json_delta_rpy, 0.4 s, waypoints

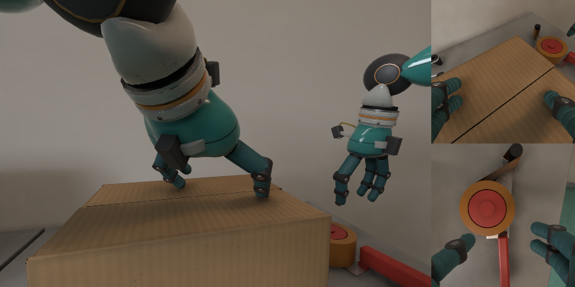R 423 -495 142, 19 -3 -98, -7 -100 1, 65, tips 0 -42 146, 12 40 146, -12 40 146. L 428 -175 212, 51 -55 -66, -77 -64 -7, 97, tips 0 58 146, 12 -57 147, -12 -57 147. Base. Camera 188 -43 287, 88 -47 -9, -47 -88 0

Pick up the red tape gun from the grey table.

{"right": {"position": {"x": -23.2, "y": 1.8, "z": -32.5}, "rotation": {"roll": 0.0, "pitch": 0.0, "yaw": 0.1}, "grip": 0.44, "thumb": {"thumb_x": 0.0, "thumb_y": 5.0, "thumb_z": 0.0}, "index": {"index_x": 0.0, "index_y": -5.0, "index_z": 0.0}, "middle": {"middle_x": 0.0, "middle_y": -5.0, "middle_z": 0.0}}, "left": {"position": {"x": 0.6, "y": 0.1, "z": -11.7}, "rotation": {"roll": 1.4, "pitch": 0.2, "yaw": 0.0}, "grip": 0.75, "thumb": {"thumb_x": 0.0, "thumb_y": 0.9, "thumb_z": 0.0}, "index": {"index_x": 0.0, "index_y": -0.4, "index_z": -0.1}, "middle": {"middle_x": 0.0, "middle_y": 6.1, "middle_z": 1.2}}, "base": {"forward": -0.1, "left": 0.2, "turn_left": 0.0}}
